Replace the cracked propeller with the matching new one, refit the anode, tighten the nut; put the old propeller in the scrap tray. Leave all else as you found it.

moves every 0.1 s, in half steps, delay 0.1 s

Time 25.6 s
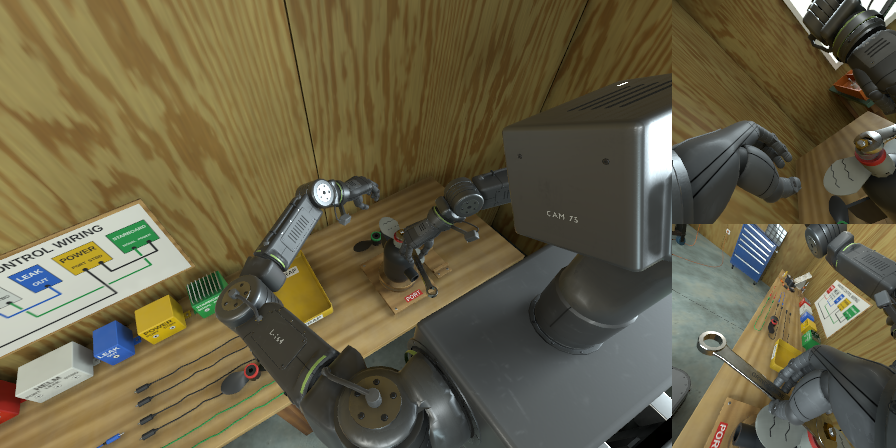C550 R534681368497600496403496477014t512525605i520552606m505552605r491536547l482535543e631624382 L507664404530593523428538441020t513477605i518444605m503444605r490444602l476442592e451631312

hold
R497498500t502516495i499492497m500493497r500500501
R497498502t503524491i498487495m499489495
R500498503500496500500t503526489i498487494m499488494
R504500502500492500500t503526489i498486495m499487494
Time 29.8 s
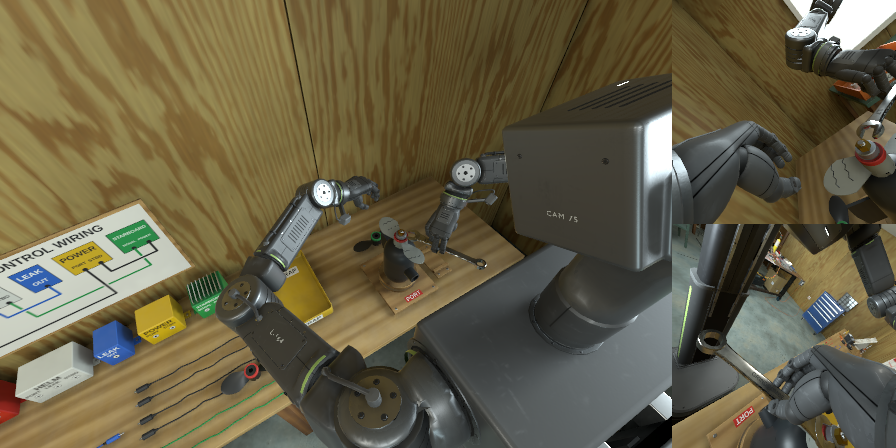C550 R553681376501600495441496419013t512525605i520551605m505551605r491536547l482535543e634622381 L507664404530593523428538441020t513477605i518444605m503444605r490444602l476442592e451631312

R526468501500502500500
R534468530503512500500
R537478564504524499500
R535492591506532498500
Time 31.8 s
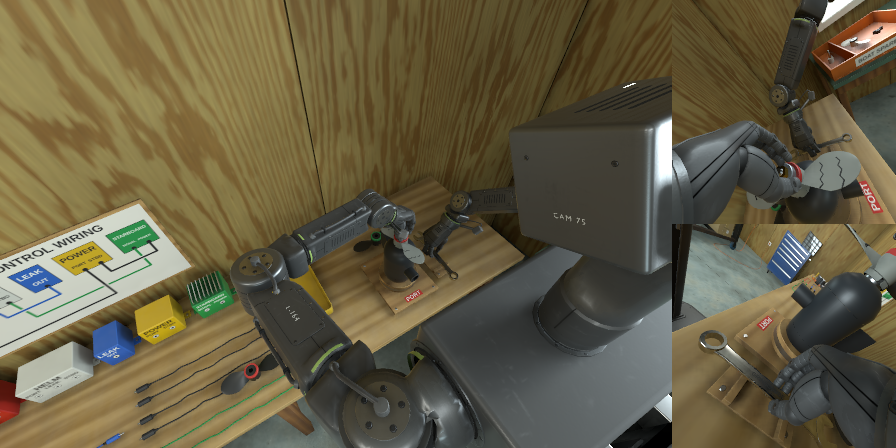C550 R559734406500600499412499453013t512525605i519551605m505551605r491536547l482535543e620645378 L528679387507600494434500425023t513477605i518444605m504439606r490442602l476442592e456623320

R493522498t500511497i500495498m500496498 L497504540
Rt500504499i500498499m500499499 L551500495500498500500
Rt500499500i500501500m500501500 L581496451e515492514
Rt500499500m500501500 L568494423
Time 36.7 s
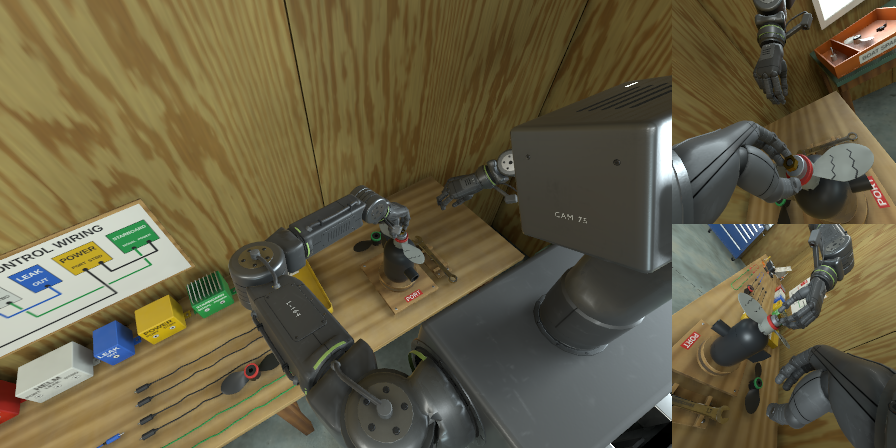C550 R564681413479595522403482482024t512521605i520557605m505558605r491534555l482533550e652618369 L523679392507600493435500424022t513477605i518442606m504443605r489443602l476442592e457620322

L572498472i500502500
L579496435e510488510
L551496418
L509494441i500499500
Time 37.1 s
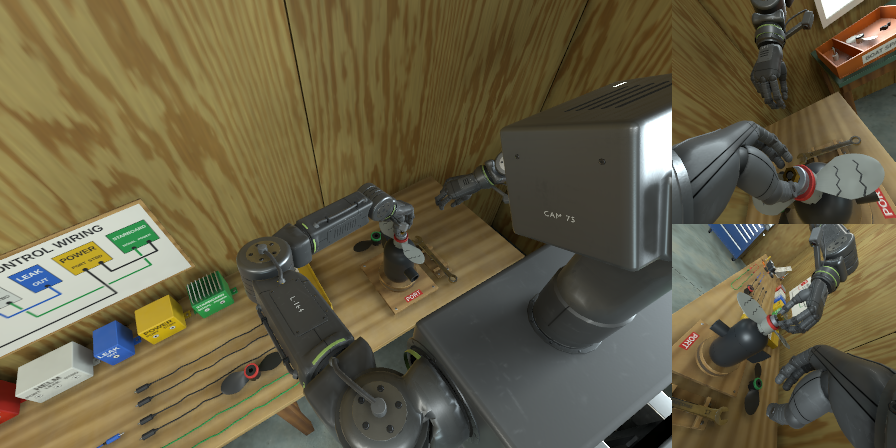C550 R564681413479595522403482482024t512521605i520557605m505558605r491534555l482533550e652618368 L531679389507600494435500424023t510480605i518445605m503444605r489444602l476442592e460620324

L463498487
L435498533
L421500558
L438502560
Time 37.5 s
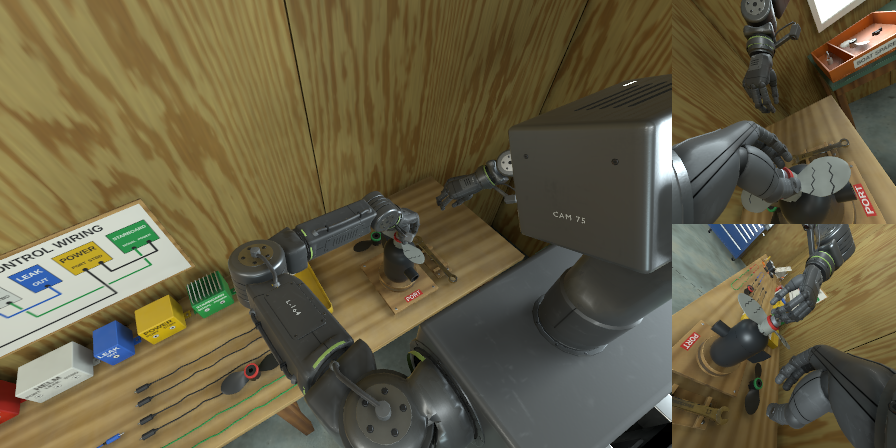C550 R564681412478595522403482482024t512521605i520557605m505558605r491534555l482533550e652618369 L530679385507600494434500424021t513477605i518444605m503444605r490438603l476442592e456618322

L477502549
L527502517i499505499e533500528
L572498472e524488522
L577496436i500501500e506484508
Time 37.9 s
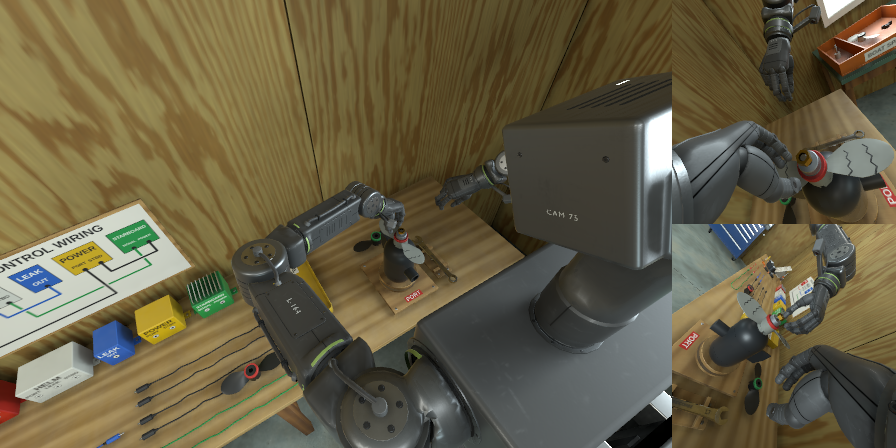C550 R563681413479595522403483482024t512521605i520557605m505558605r491534555l482533550e652618369 L524679394507600493435500424021t513477605i518443605m503444605r489444602l476442592e459619323

L551494418
L509494441
L465498489
L435500533
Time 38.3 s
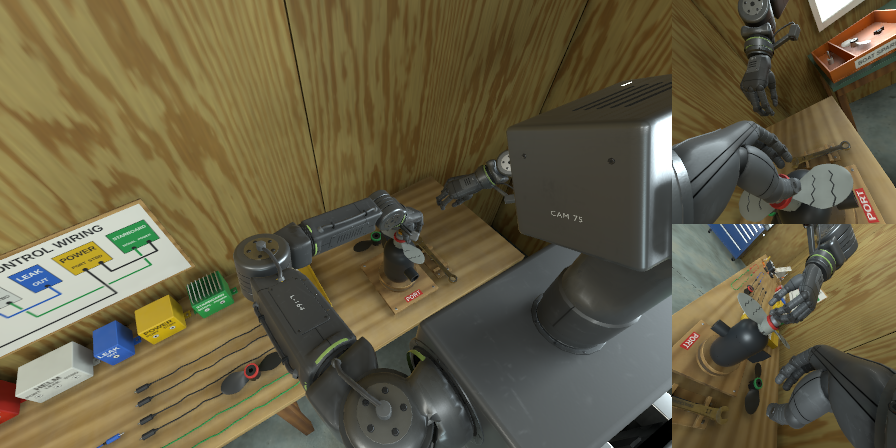C550 R565681412478595522403482482024t512521605i520557605m505558605r491534555l482533550e652618368 L534679383507600494435500424021t513478605i518444605m503444605r489444602l476442592e458617323

L421500558
L441502558
L478502548
L529500516e532498526
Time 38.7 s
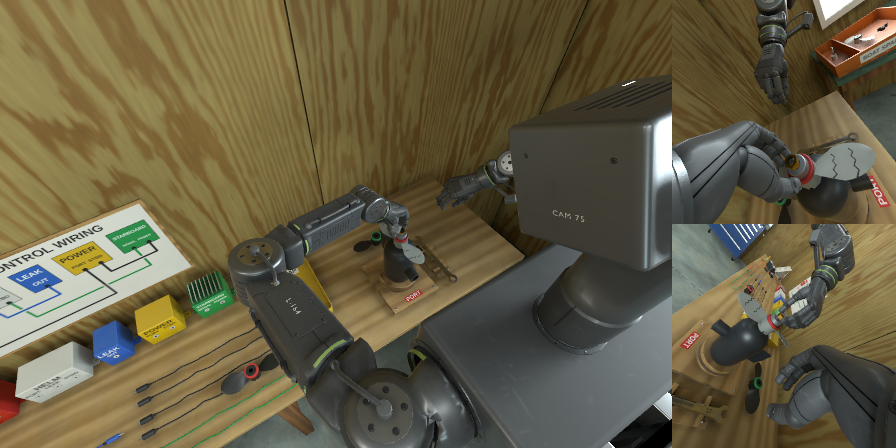C550 R564682413479595522403482482024t512521605i520557605m505558605r491534555l482533550e652618369 L523679392507600493435500424022t513477605i518443606m503444606r489444602l476442592e457618322

L572498472e528488524
L577496436
L550496419
L506498441
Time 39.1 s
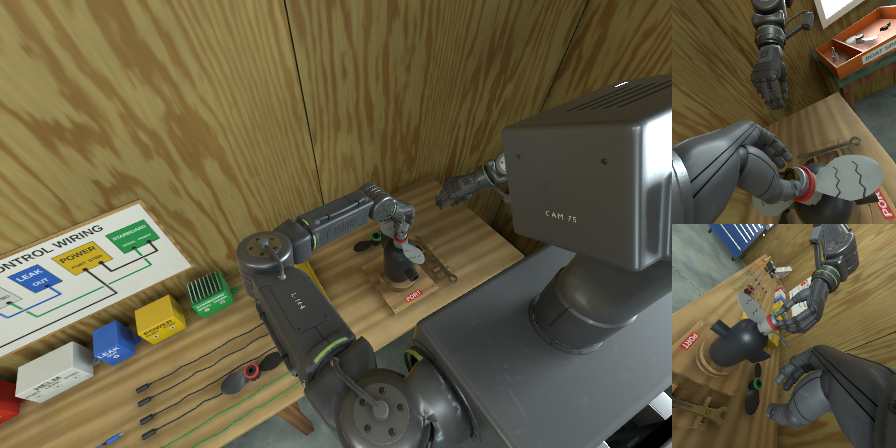C550 R564681413479595522403482482024t512521605i520557605m505558605r491534555l482533550e652618368 L532679389507600494435500424023t512480605i518444606m503444605r489444602l476442592e460617325

L462498488
L435498533
L423500557r500501500
L432500552r500506499
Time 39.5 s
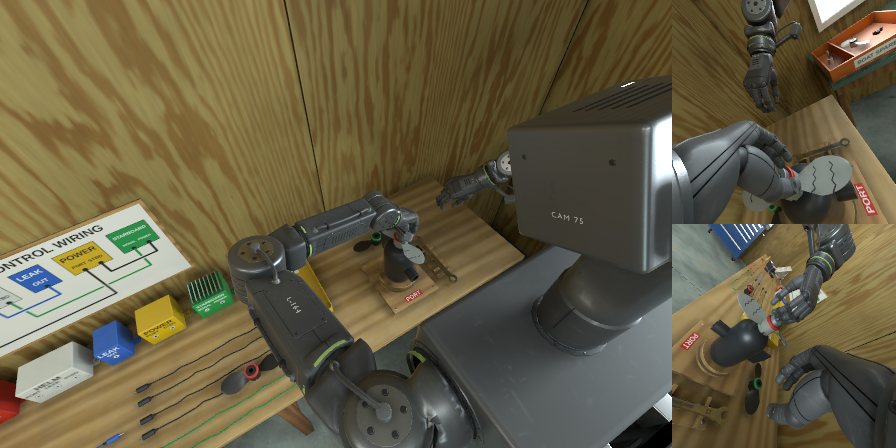C550 R564681412478595522403482482024t512521605i520557605m505558605r491534555l482533550e652618369 L528679386507600494434500425023t513477605i518444606m504438607r489441603l476442592e456616322

L452500530m500506498e500500500
Lm500501500
hold
hold
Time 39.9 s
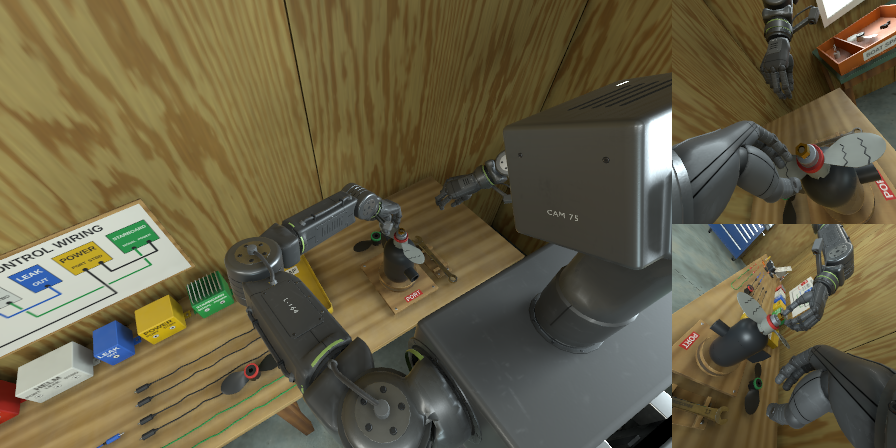C550 R564681413479595522403482482024t512521605i520557605m505558605r491534555l482533550e652618368 L520679392507600494435500424020t513477605i518444606m503444605r489444602l476442592e456616322

hold
hold
L499500498
hold
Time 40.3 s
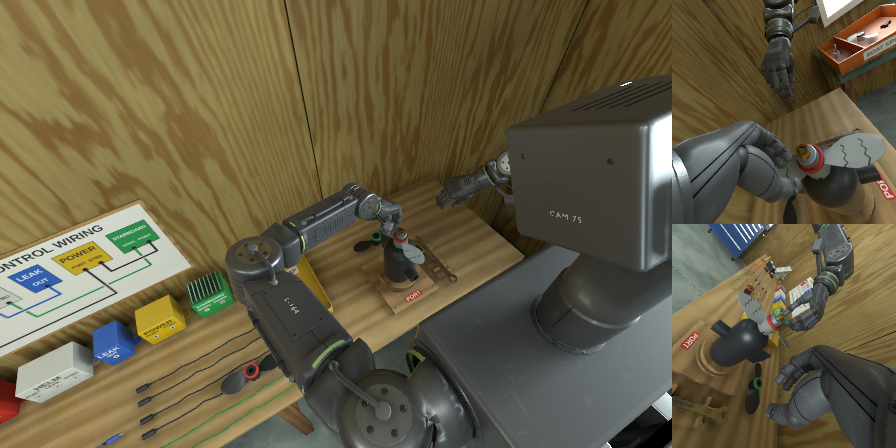C550 R564681413478595522403482482024t512521605i520557605m505558605r491534555l482533550e652618368 L521679392507600494435500424020t513477605i518444606m503444606r489444602l476442592e456616322

L499500498
hold
hold
L500478497
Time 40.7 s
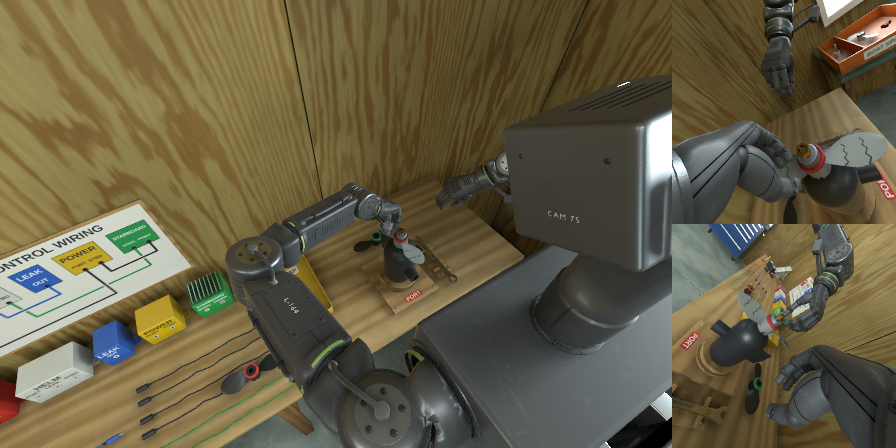C550 R564681412479595522403482482024t512521605i520557605m505558605r491534555l482533550e652618368 L521679392507600494435500424020t513477605i518444606m503444606r489444602l476442592e456616322

R492496493t500499500i500501500 L494460495t500502500i500498500m500498500r500498500l500498500
R462486476494500495500 L470452482t500508500i500492500m500493500r500492500l500493500
R426476453488500487500 L441460467m500492500l500492500
R400468437483500483500e442502550 L415470451
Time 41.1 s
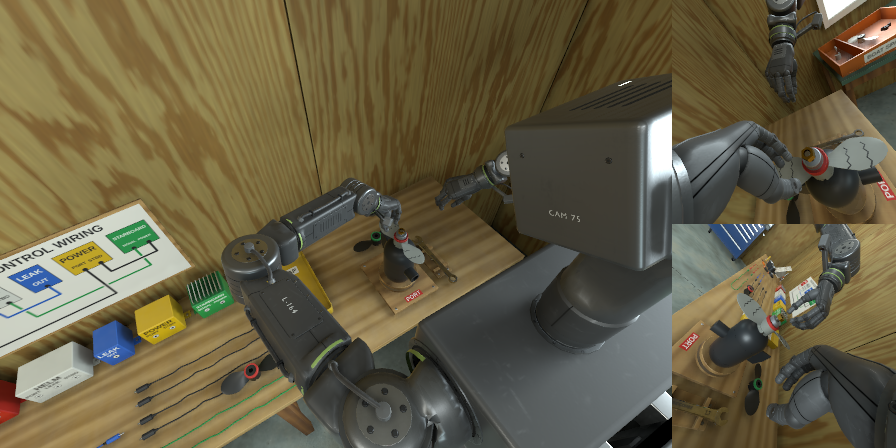C550 R563681412479595521403483482025t512520605i520558605m505558605r491534555l482533550e651618369 L520674392507600494435500424025t513480605i518442606m503441606r489441602l476439592e454614321

R388466431481500481500 L400474444
R386464429481500481500 L396476442e440484425
R390466432480500480500 L401478446
R400472437481502481500 L432486461
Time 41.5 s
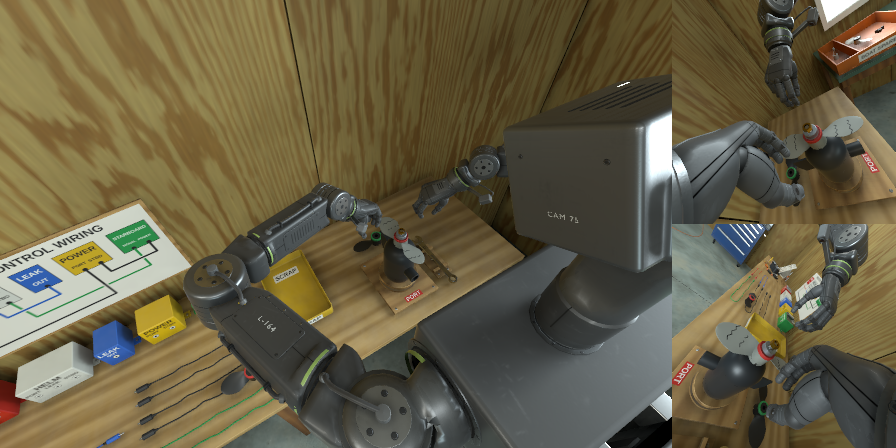C550 R545676401489599510402491483026t512520605i520558605m505558605r491534555l482533550e640619378 L504669384507600494435500424036t513485605i518436606m503436606r489436602l477434592e443612309

R411482443484502485500e407500543
R440508459490500490500
R469532478
R491540491
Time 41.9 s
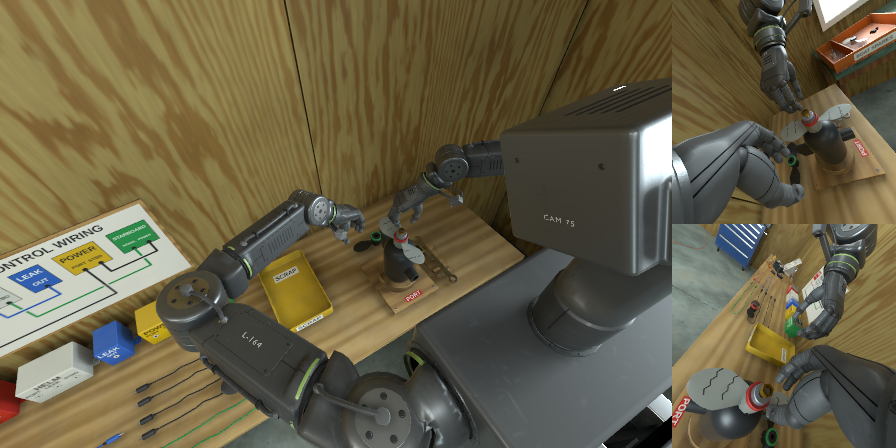C550 R528674390500600501401500484026t512520605i520558605m505558605r491534555l482533550e624620386 L495668379507600494435500424036t513485605i518436606m503436606r489436602l477434592e439610302

R499534496
hold
R503508498
R500502497
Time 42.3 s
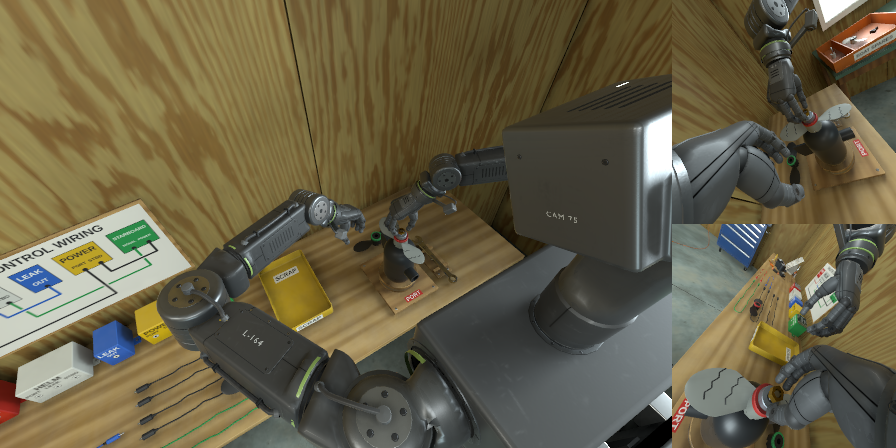C550 R528679390500600500401500484026t512520605i520558605m505558605r491534555l482533550e623622386 L495668379507600494435500424036t513485605i518436606m503436606r489436602l477434592e439610302

hold
L500498497
hold
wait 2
L502498496
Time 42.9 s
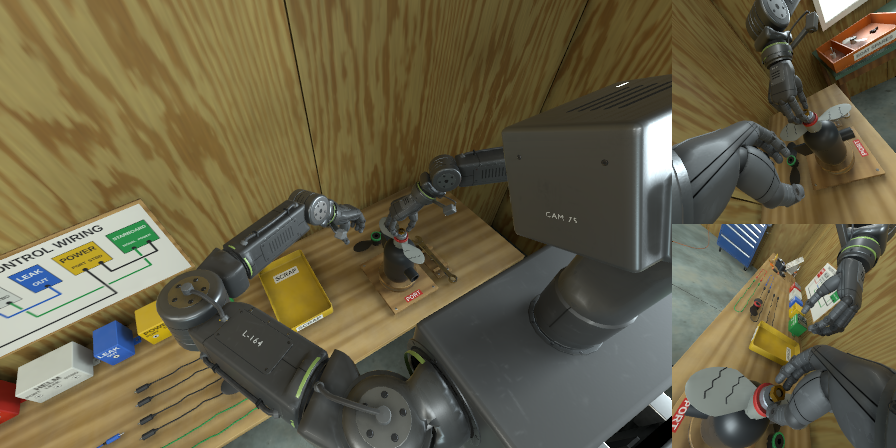C550 R528679390500600500401500484026t512520605i520558605m505558605r491534555l482533550e623622386 L495668379507600494435500424036t513485605i518436606m503436606r489436602l477434592e439610302

hold
hold
L500498497
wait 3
R502498496t500504500i500498500m500497500
Rt500506500i500495500m500495500
hold
Rt500505500i500495500m500495500
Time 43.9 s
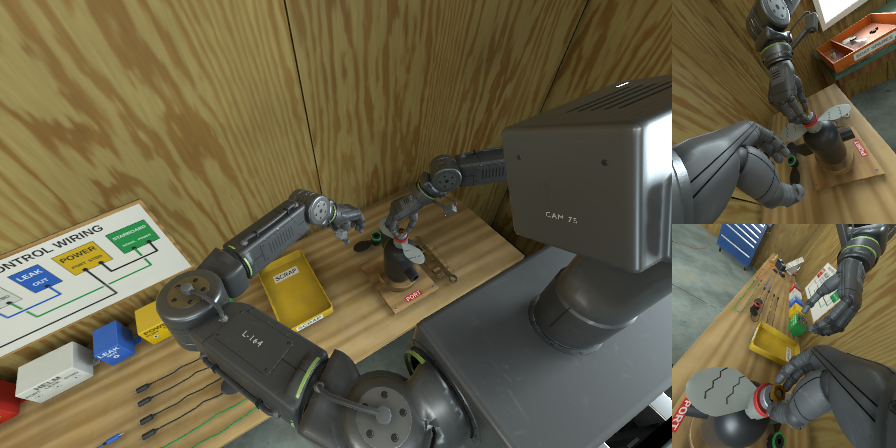C550 R528679390500600500401500484020t512523605i520556605m505555605r491534555l482533550e623622386 L495668379507600494435500424036t513485605i518436606m503436606r489436602l477434592e439610302

Rt500505500i500495500m500495500
Rt500501500i500495500m500499500
Rt500504499i500499500m500499499
Rt501509497i499498499m500497498r500500499l500500499
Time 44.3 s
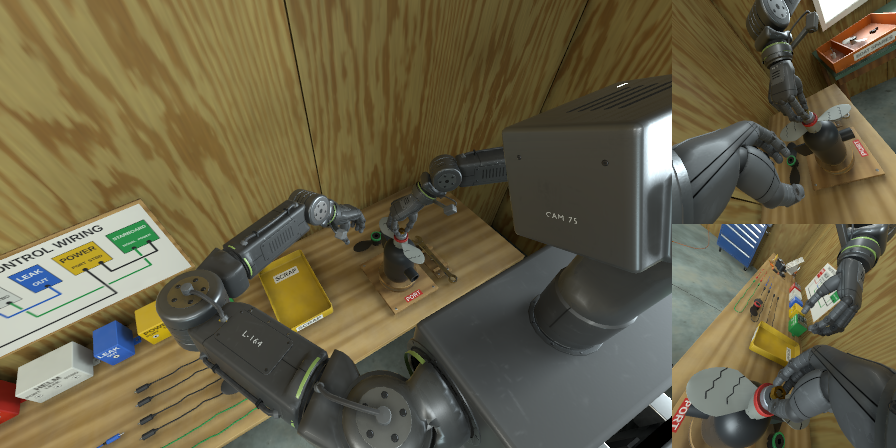C550 R528679390500600500401500484014t512526605i520552606m505552606r491534555l482533550e623622386 L495668379507600494435500424036t513485605i518436606m503436606r489436602l477434592e439610302

Rt501511497m500495498r500500498l501500498
R500494497t501508498m500496499
R500488497t501507498i500497499r500500498l501500498
R500482497r500500498l500500498
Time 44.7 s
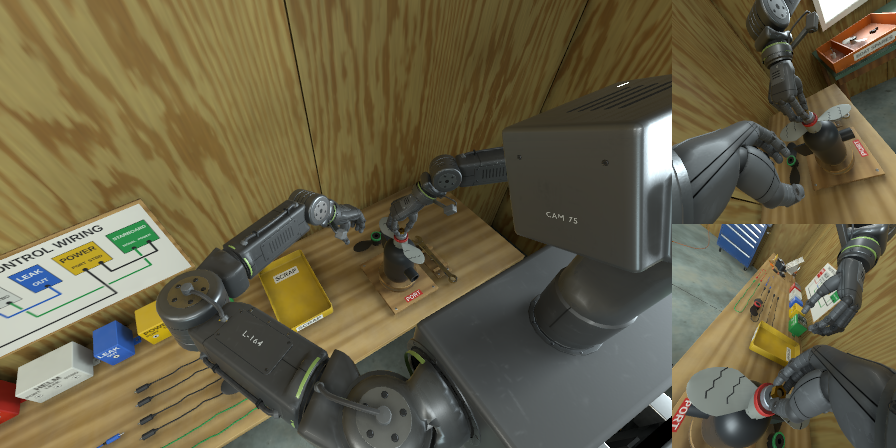C550 R528679390500600500401500484013t513527605i520552606m505552605r492534553l482533548e623622386 L495668379507600494435500424036t513485605i518436606m503436606r489436602l477434592e439610302

R500482497r500500498l500500498
R500486497
Ri499497499r500500498l500501498
hold
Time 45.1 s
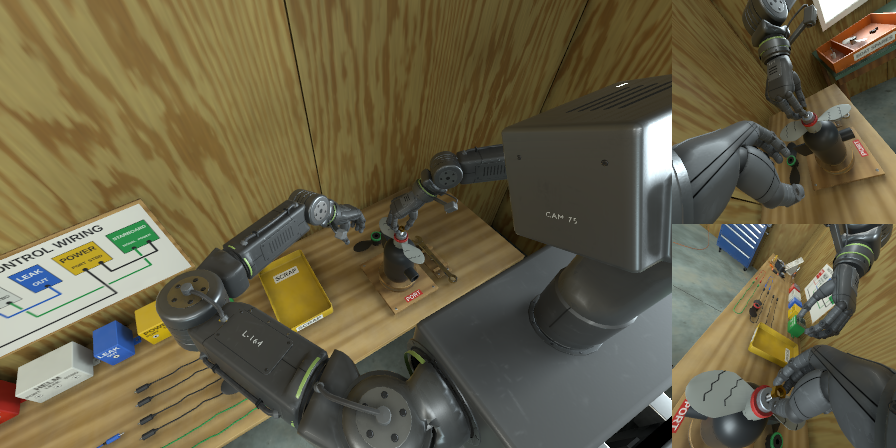C550 R528677390500600500401500484012t513527605i520552605m505552606r492534551l482533546e624621386 L495668379507600494435500424036t513485605i518436606m503436606r489436602l477434592e439610302

hold
R506480501
R514466509503500500500t500507498r500501499l500501499
R539474526511496505500
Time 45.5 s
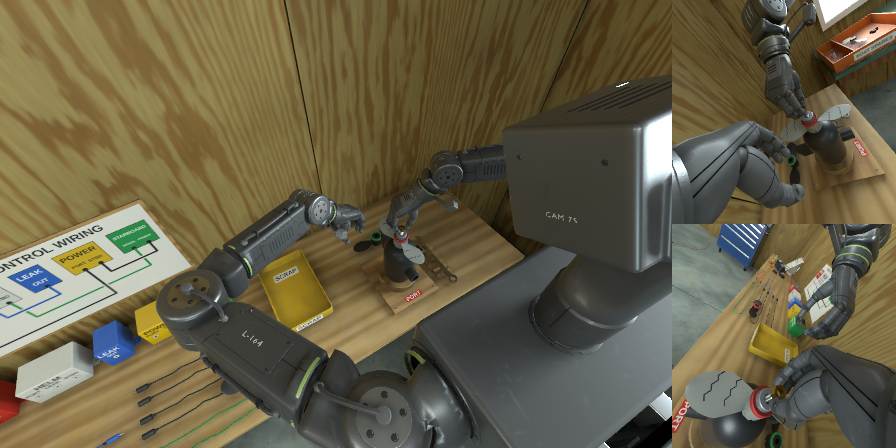C550 R528676390500600500401500484013t513527605i520552605m505552606r492534550l482534545e624621386 L495668379507600494435500424036t513485605i518436606m503436606r489436602l477434592e439610302

R566500543519492509500
R587524558524490512500
R594534565527488513500 L510500500
R597538568527488513500 L544504513502500499500
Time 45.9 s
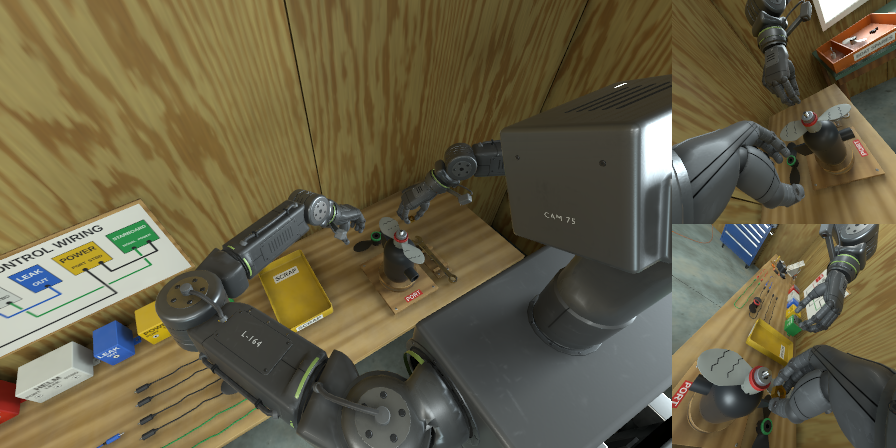C550 R537674397496599509402497480012t513527605i520552605m505552606r492535549l482535544e633619382 L495668379507600494435500424036t513485605i518436606m503436606r489436602l477434592e439610302

R597540568527490510500 L582510524503500498500
R598540567527490510500 L612514535505500496500
R598540567528490512500 L623516539505500496500
R598540567528488512500 L626516539505500496500e567510578
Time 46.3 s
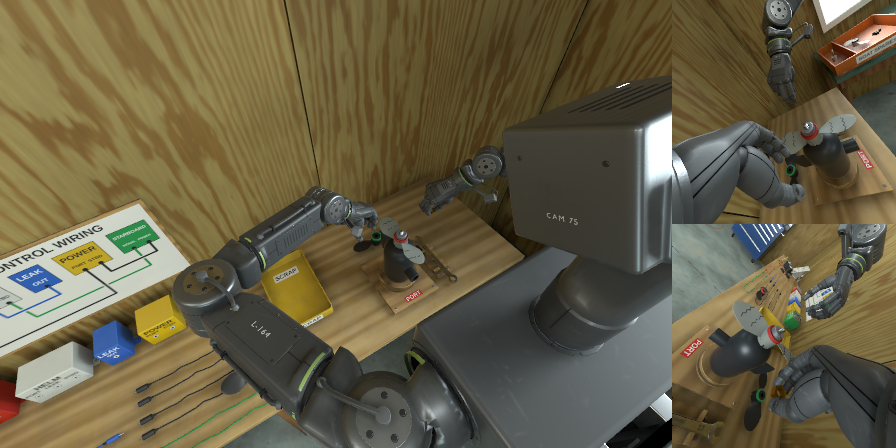C550 R556682411486596526404494472012t513527605i520552605m505552606r492535549l482535544e647619373 L509669383508600495435502424036t513485605i518436606m503436606r489436602l477434592e446612312

R592536564528490512500e528500474 L618516535505500496500
R565524544520492507500 L583510521
L541504509
R508502504
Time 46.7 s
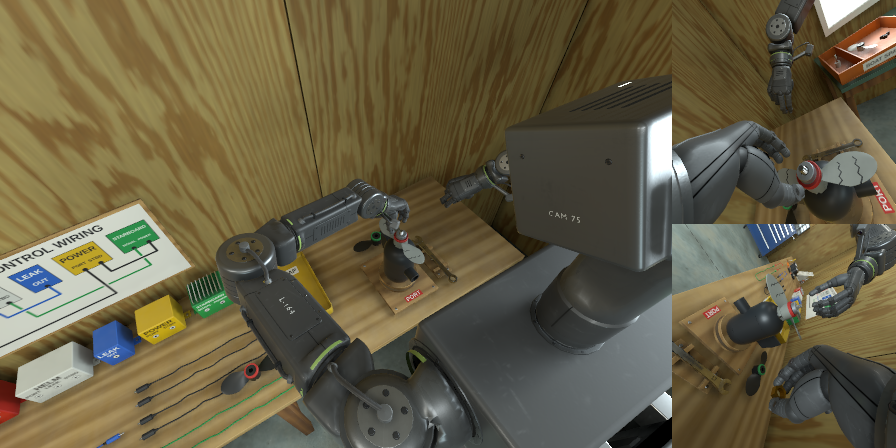C550 R569687421479590537406492467012t513527605i520552605m505552606r492535549l482535544e651619369 L526672389510599497435504424036t513485605i518436606m503436606r489436602l477434592e455612321

R498498497
hold
hold
hold
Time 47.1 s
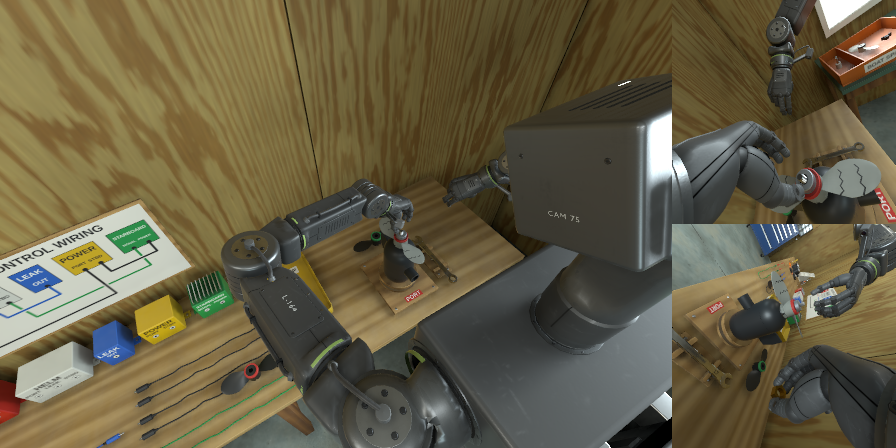C550 R570688422479590539406492466012t513527605i520552605m505552606r492535549l482535544e651619369 L528672389510599497435505424036t513485605i518436606m503436606r489436602l477434592e456613322

hold
Rt500506498m500495498 L499498496
hold
hold
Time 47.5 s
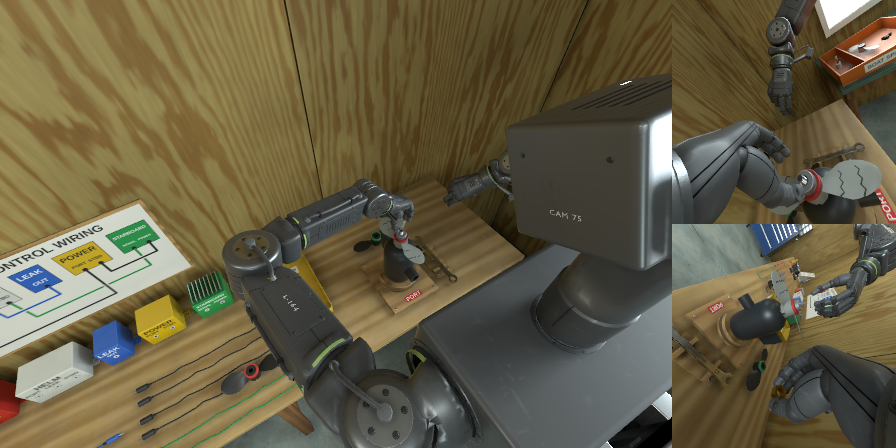C550 R571688422479590538406492466013t513527605i520552605m505552606r492535549l482535544e651619369 L528672390510599497435505424036t513485605i518436606m503436606r489436602l477434592e456613322

hold
R500500497
hold
Rt500508498r500501499 L500516497
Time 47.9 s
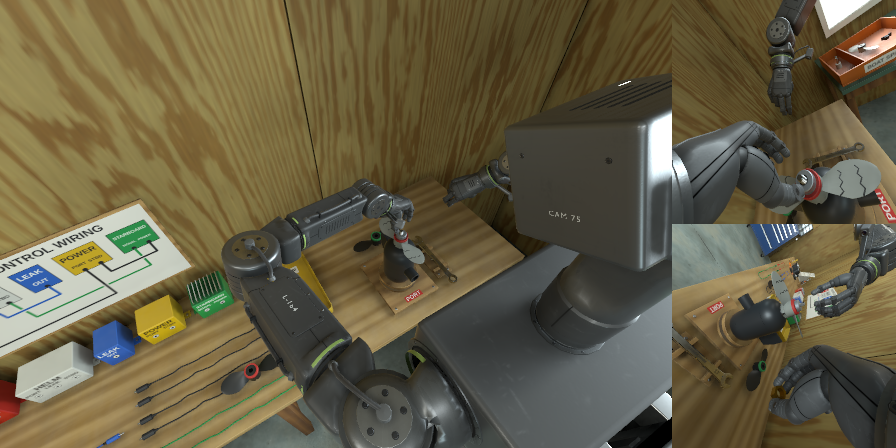C550 R571688422479590538406492466013t513527604i520552605m506552605r492535549l482535544e651619369 L528672390510599497435505424036t513485605i518436606m503436606r489436602l477434592e456613322

L502548496
L502566496
L501560494
Rm499495498 L499536496
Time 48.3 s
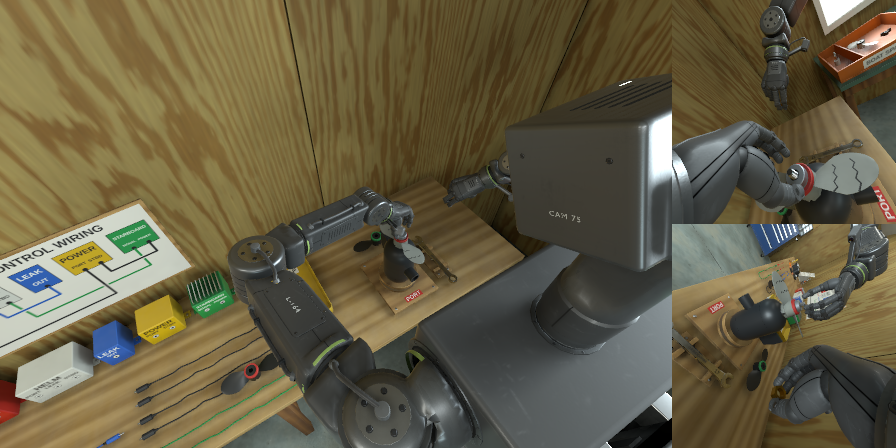C550 R571688422479590538406492466013t513527604i520552605m506552605r492536548l482535544e651619369 L528681390510599497435504424036t513485605i518436606m503436606r489436602l477434592e457618322

Rt500508498l500500499
Ri500496499r500500499
Rt500509498 L500500497
Lt500494500i500506500m500506500r500505500l500505500
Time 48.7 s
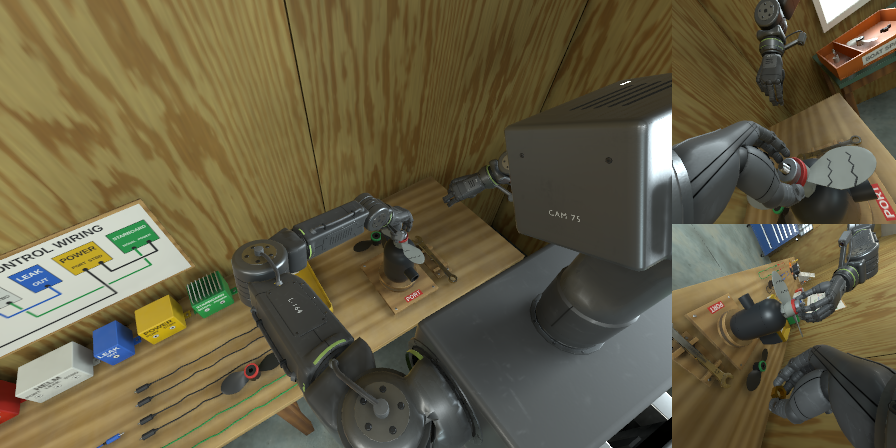C550 R571688422479590538406492466012t512527604i520551605m505552605r492536548l482535543e651619369 L528683389510599497435505424036t513485605i518436606m503436606r489436602l477434592e457619322

Ri499497499m500494497
Rt500509497 Lt500494500i500506500m500506500r500505500l500505500
Lt500499500i500506500m500501500r500506500l500505500
Li500506499m500501499r500506500l500505500
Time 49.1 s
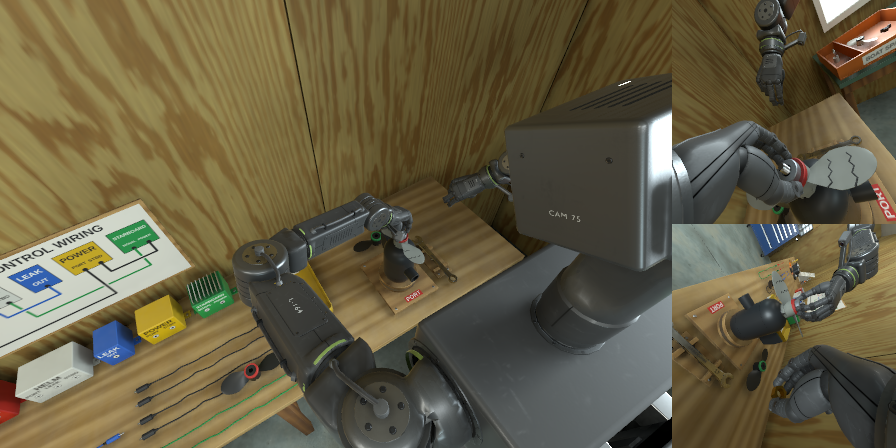C550 R571688422479590538406492466012t512527605i520551605m505551605r492536547l481535543e651619369 L528683389510599497435505424027t513482605i518442606m503440606r489441602l476439592e457619322

Lt500497499i500502499m500502499r500507500l500506500
Lt501489498i500504499m500504499l500505500
hold
Li500505499
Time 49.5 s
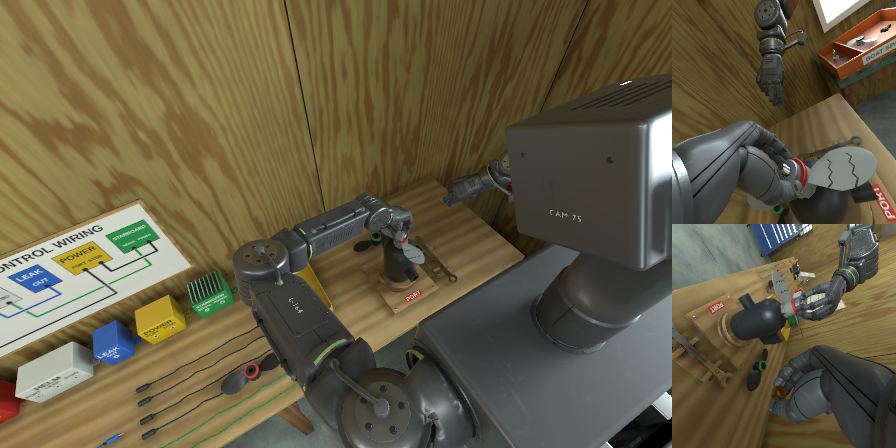C550 R571688422479590538406492466012t512527604i520551605m505551605r492536547l481535543e651619369 L528683389510599497435505424024t513479605i518444606m503440606r489449602l476446592e457619322

Lt500491498i499507498m500506498l500501500
Lt500490498i499508498m500507498l500501500
Lt500488497i499508498
hold
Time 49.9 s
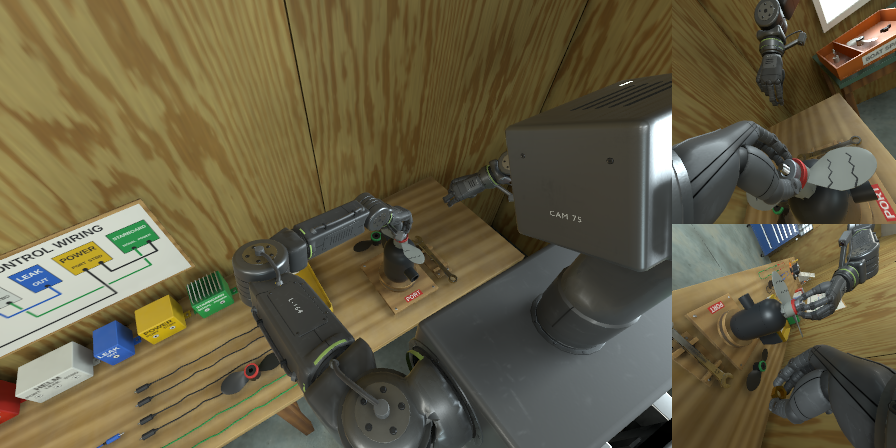C550 R571688422479590538406492466012t512527604i520551605m505551605r492536547l481535543e651619369 L528683389510599497435505424023t513478605i518444605m503440606r489449602l476447592e458619322

Lt501486496i500509498m501508498
Lt501484495
L498498497i500510497m501509497
L499496496t501482495i499511497m500509497
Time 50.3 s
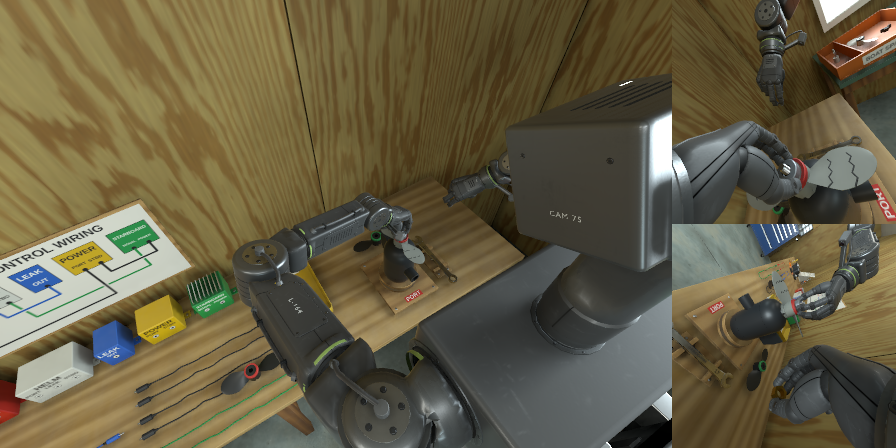C550 R571688422479590538406492466012t512527604i520551605m505551605r492536547l481535543e651619369 L528683389510599498435505424023t513478604i518445606m503440606r489449602l476447592e458619322

L499494496
L499486496t501480493i499512496
L498474497
L498468494502498499500t502477492i499515495m501508497r500502500l500502500
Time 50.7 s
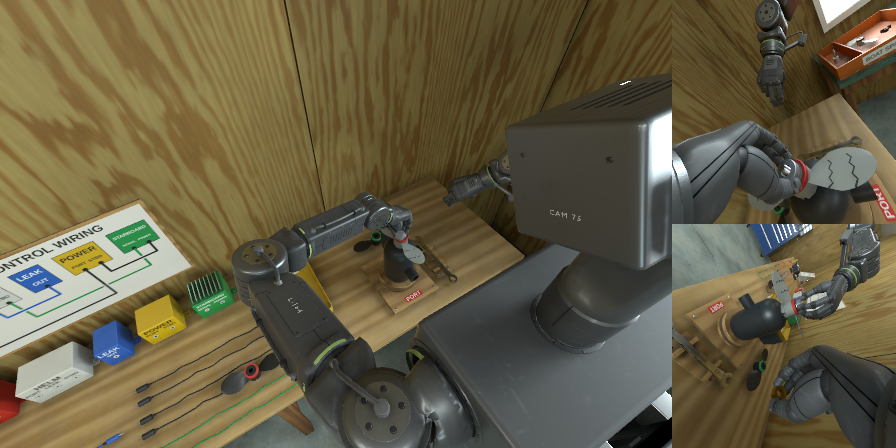C550 R571688422479590538406492466012t512527604i520551605m505551605r492536547l481535543e651619369 L528682389510599498435505424021t513477604i518445606m503443605r489449602l476447592e457619322

L496466488
L487474465500492500500
L472486431500484500500
L460498401500478500500
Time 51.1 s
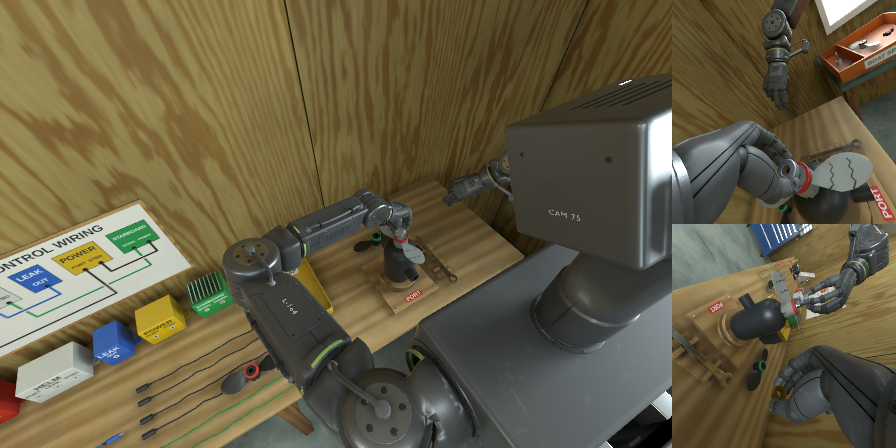C550 R571688422479590538406492466012t512527604i520551605m505551605r492536547l481535543e651619369 L527677387510599498437505422020t513477604i518445606m504442605r489451602l476449592e455616321

L453504388500476500500
L456514389499474498500
L460526398497474500500e452532421
L466542413498478501500e465540429
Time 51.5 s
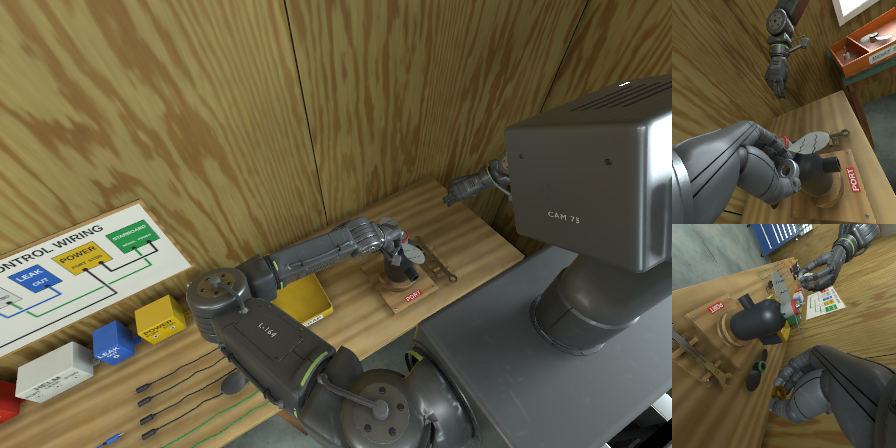C550 R570688422479590539406492466012t512527604i520551605m505551605r492536547l481535543e651619369 L519678369511599500449506414020t513477604i518445606m504442605r489451602l476449592e444618308

L471558427498486501500e477544438
L476574441e485546446
L480592453e495552456
L486604463e505558466
